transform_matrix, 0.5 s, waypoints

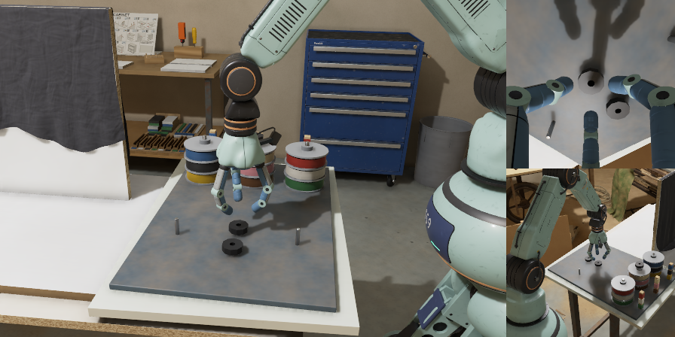R 486 60 132, -1 -1 -100, -27 96 0, 45, tips 0 -30 146, 27 15 146, -26 16 146. Base. Camera 411 840 554, 6 -91 -41, -100 -7 2
matrix: -0.962 -0.274 -0.008 0.486 -0.273 0.962 -0.006 0.060 0.009 -0.004 -1.000 0.132; gripper: 0.045; thumb: 0.000 -0.030 0.146; index: 0.027 0.015 0.146; middle: -0.026 0.016 0.146
base: 0.000 0.000 0.000

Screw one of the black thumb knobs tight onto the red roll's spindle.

matrix: -0.962 -0.273 -0.002 0.490 -0.273 0.962 0.006 0.064 0.001 0.006 -1.000 0.124
